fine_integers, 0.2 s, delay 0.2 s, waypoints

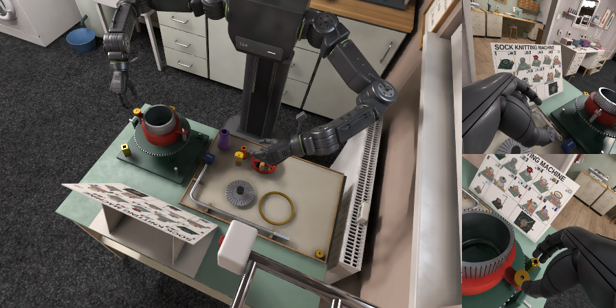R 507 -352 223, -5 22 -97, 99 16 -1, 36, tips 13 15 105, 20 63 105, 5 64 106, -9 33 55, -18 33 50. L 553 147 283, -30 -76 -57, -93 36 1, 25, tips 13 -13 104, 13 -65 105, 6 -36 62, -8 -34 56, -18 -33 50. Base. Camera 1046 237 981, -52 -18 -83, -38 92 4
50662,-35221,22260,-19199,-22468,-2028,3610,1288,1472,10489,2000,6327,10538,513,6357,10554,-865,3349,5539,-1780,3265,4961,55331,14699,28327,12884,-18563,6592,2495,1308,-1330,10408,1302,-6529,10515,568,-3640,6223,-847,-3395,5553,-1810,-3263,5015,0,0,0

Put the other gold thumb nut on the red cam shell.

50662,-35221,27260,-19179,-22449,-2115,3670,1304,1434,10489,1997,6332,10535,520,6429,10549,-871,3353,5538,-1749,3255,4954,55362,14777,28291,12946,-18523,6614,2503,1313,-1333,10409,1301,-6604,10505,567,-3638,6276,-849,-3397,5564,-1786,-3265,5018,9,0,7
